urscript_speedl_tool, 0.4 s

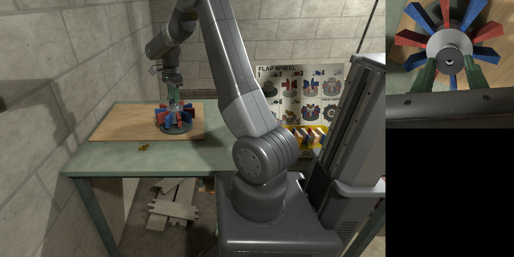R -100 401 886, 0 100 0, -57 0 82, 42. Base. Camera 558, -2 54 84, 100 3 0

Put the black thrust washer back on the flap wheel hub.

speedl(in_tool([0.000, -0.001, 0.023, 0.00, 0.00, 0.00]), a=5)
rq_move(186)
set_base([0.000, 0.000, 0.000])
